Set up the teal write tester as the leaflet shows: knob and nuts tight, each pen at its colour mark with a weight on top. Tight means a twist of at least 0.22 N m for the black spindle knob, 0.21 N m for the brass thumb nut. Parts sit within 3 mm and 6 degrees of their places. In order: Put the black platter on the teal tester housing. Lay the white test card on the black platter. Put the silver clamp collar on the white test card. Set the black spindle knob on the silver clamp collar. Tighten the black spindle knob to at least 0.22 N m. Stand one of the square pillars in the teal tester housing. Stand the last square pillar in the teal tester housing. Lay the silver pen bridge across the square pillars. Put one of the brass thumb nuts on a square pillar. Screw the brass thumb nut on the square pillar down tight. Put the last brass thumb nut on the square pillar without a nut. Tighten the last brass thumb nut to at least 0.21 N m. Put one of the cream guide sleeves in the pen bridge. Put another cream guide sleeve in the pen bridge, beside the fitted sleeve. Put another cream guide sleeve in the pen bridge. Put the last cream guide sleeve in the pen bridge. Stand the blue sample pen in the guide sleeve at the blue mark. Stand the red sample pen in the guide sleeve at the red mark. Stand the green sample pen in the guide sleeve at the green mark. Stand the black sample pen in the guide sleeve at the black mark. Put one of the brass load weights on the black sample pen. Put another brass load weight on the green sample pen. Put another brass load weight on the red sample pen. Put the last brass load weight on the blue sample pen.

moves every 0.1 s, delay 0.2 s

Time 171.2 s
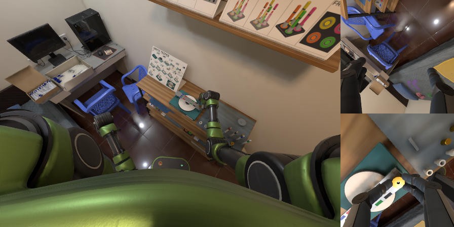C564 R565715374500600495517495402019t500482645i512518647m488518646e559650273 L391692318465582545487544411126t500575645i512426647m488426647e455653235

Rt500496500i500504500m500504500
Rt500492500i500508500m500508500
hold
R500499499t500494500
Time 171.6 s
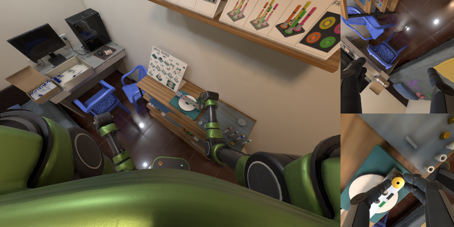C564 R565715374500600496513496401028t500477645i512523647m488522646e559650273 L390692318465582545487544411126t500575645i512426647m488426647e455653235

hold
R500498499500499500500
R500493499501493500500
R500488500501485500500
R500486500500470500500
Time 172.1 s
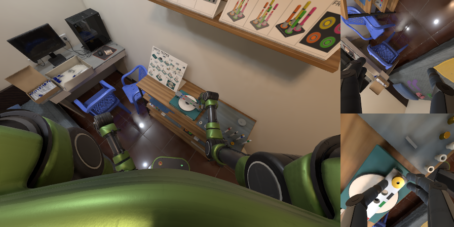C564 R565714374500600496515496401039t500472645i512527647m488527646e559650273 L390692318465582545487544411126t500575645i512426647m488426647e455653235

R500488501500456500500
R500492502500442500500
R500496502500434500500
R499497504500430501500
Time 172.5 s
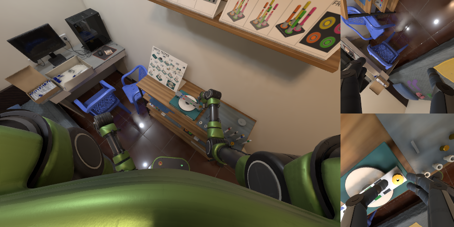C564 R565711374503600496556495417039t500472645i512528647m488527646e561649276 L391692318465582545487544411126t500575645i512426647m488426647e455653235

R499498504500428501500
R499498504500427501500
R500498503500427501500
R500498502499428501500
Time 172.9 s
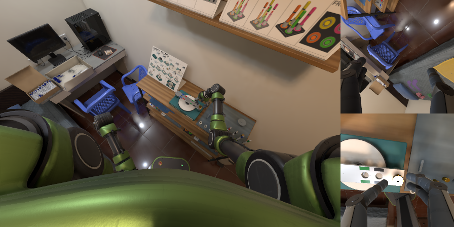C564 R565710376505600499599495484039t500472645i512528647m488527646e564642289 L390692318465582545487544411126t500575645i512426647m488426647e455653235

R500498501499428501500
R500498501499428501500
R500498500499428500500
R500498499499428500500
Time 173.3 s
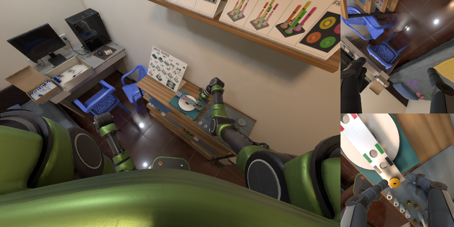C564 R566710377504600503578495563039t500472645i512528647m488527646e565632303 L390692318465582545487544411126t500575645i512426647m488426647e455653235

R500498498499427500500
R500498497499427500500
R500499496499427499500
R500499497500428499500
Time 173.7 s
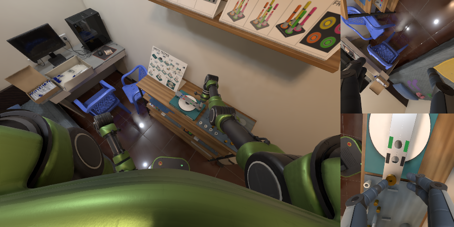C564 R566710377499600505505495600039t500472645i512528647m488527646e561626309 L390692318465582545487544411126t500575645i512426647m488426647e455653234

R501499496500428499500
R501499496500427499500
R501499495500427498500
R501499495501427498500
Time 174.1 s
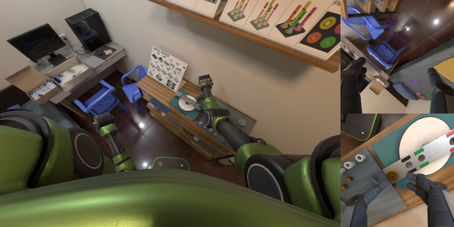C564 R566710376496600503430495571039t500472645i512528647m488527646e556633303 L391692318465582545487544411126t500575645i512426647m488426647e455653234

R501499494501427499500
R501499494501427499500
R500500495501429499500
R500503496501434499500
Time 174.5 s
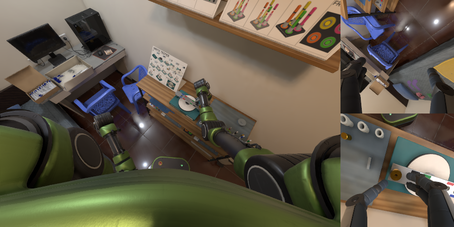C564 R566710375495600500400495505039t500472645i512528647m488527646e554643288 L391692318465582545487544411126t500575645i512426647m488426647e455653235

R500507497502442499500t500504500i500496500m500496500
R501511498502457500500t500506499i500495499m500496499
R501513498502473500500t500502500i500497500m500497500
R500510498t500504500i500495500m500496500
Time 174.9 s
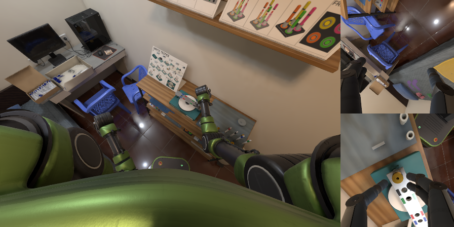C564 R566712374497600497423496436036t500473645i512526647m488526646e555648278 L390692318465582545487544411126t500575645i512426647m488426647e455653235

Rt500503501
Ri500495500m500496500
Rt500504500i500495500m500496500
Rt500504500m500496500
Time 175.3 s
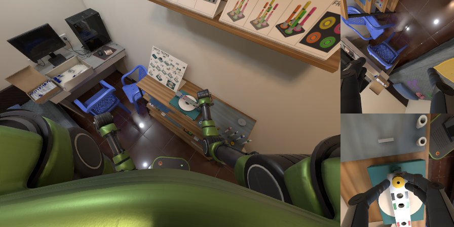C564 R566715374498600497435496424027t500478645i512521647m488522646e555649276 L390692318465582545487544411126t500575645i512426647m488426647e455653235

Rt500504499i500498499m500498500
Rt500509497i500494498m500495499
Ri500493497m500495498
R501499500500508500500
R501498500500523500500t500507497i500493498m500495498
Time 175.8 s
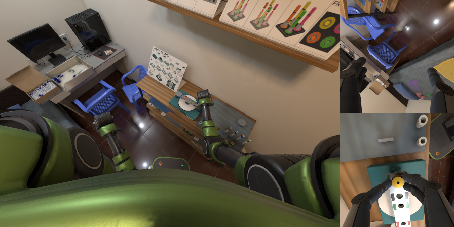C564 R566715374497600497435496424020t500482645i512519646m488518646e555649276 L390692318465582545487544411126t500575645i512426647m488426647e455653235

R501498499500541500500t500508497i500492498m500494498
R502498498500557500500
R502498498500568500500t500508497
R502498498500574500500
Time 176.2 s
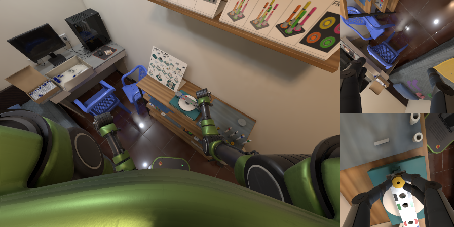C564 R566715374496600498416496447019t500482645i512518646m488518646e554647281 L390692318465582545487544411126t500575645i512426647m488426647e455653235

R501498498499577499500t500510497i500490497m500492498
R500498497499577499500t500511496i500489496m500491497
R500498497499577499500t500512496
R500498497499577500500
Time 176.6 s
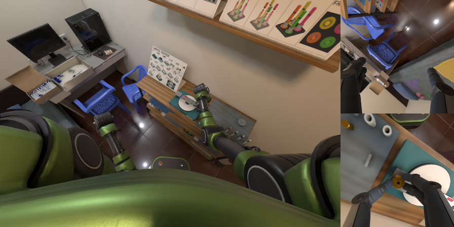C564 R566715373495600502404495528018t500482645i512518646m488517646e554640294 L391692318465582545487544411126t500575645i512426647m488426647e455653235

R500498497499577500500t500511496i500490497m500493498
R499498498499577501500
R499498498499577501500
R498498498499577502500t500510497
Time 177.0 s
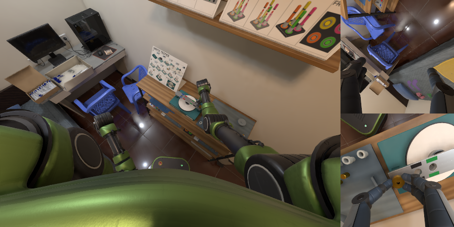C564 R566715373499600505461495592018t500482645i512518646m488517646e558632304 L391692318465582545487544411126t500575645i512426647m488426647e455653235

R498498499499577502500
R498498499500578502500i500491497
R498498500500578501500t500509497m500494498
R498499500500578502500i500492497
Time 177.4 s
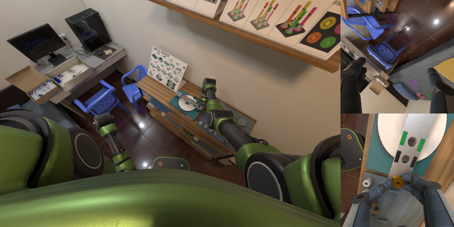C564 R565715373503600504546495589018t500482645i512518646m488517646e563632303 L390692318465582545487544411126t500575645i512426647m488426647e455653234

R499499501501577502500t500508497m500495498
R499499501501577502500
R500498501502578501500
R500498501502578501500i500493498
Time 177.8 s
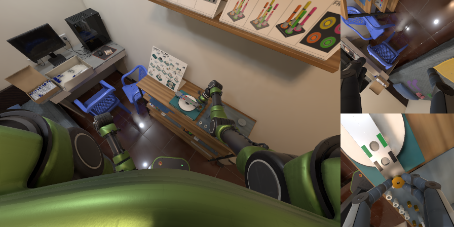C564 R565715373505600499599495509018t500482645i512518646m488517646e564640292 L390692318465582545487544411126t500575645i512426647m488426647e455653235

R500499501502578500500t500509497i500492498
R501499501502578500500
R501499501503572500500t500510497i500492497m500494498
R501499500503562500500
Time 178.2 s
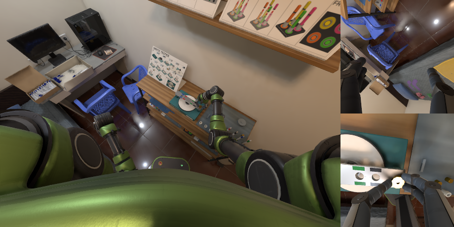C564 R565715373504600495577494436019t500482645i512518647m488517646e561647279 L390692318465582545487544411126t500575645i512426647m488426647e455653235

R501499500503546500500t500505499i500496499m500497499
R501499500502528500500t500499500i500500501m500501500
Rt500498500i500502500m500502500
Rt500497500i500503500m500503500
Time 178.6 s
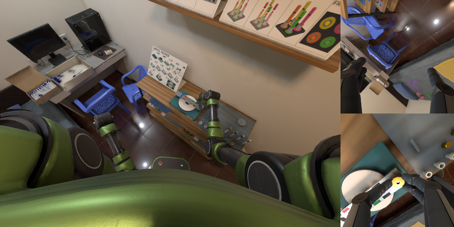C564 R565715374500600495517495402020t500481645i512518647m488518646e559650274 L391692318465582545487544411126t500575645i512426647m488426647e455653235

Rt500497500i500504500m500504500
Rt500492500i500508500m500508500
Rt500493500
hold
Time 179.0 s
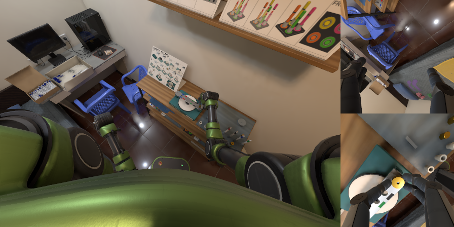C564 R565715374500600496513496401026t500478645i512521647m488521646e559650273 L390692318465582545487544411126t500575645i512426647m488426647e455653235

hold
R500493499501493500500
R500488500501484500500
R500485500500469500500
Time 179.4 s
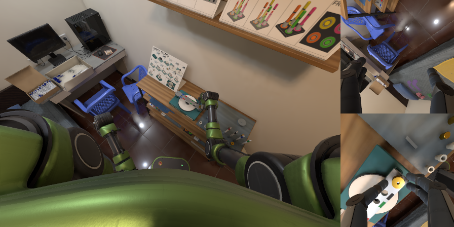C564 R565715374500600496514496401038t500472645i512527647m488527646e559650273 L390692318465582545487544411126t500575645i512426647m488426647e455653235

R499487501500456500500
R499492502500443500500
R500496502500435500500
R500497504500430501500
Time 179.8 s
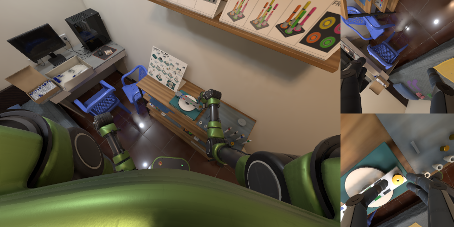C564 R565711374503600496556495417038t500472645i512527647m488527646e561649276 L391692318465582545487544411126t500575645i512426647m488426647e455653235

R500498504500428501500
R500498503500427501500
R499498503500427501500
R500498502499427501500
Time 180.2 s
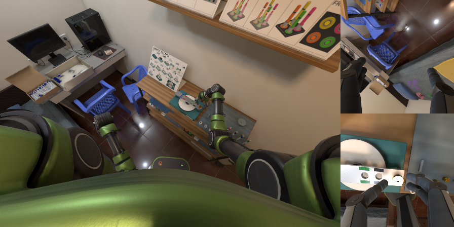C564 R565711375505600499599495484039t500472645i512527647m488527646e564642289 L390692318465582545487544411126t500575645i512426647m488426647e455653235

R499498502499428501500
R500498501499428501500
R500498500499428501500
R500498499499428500500
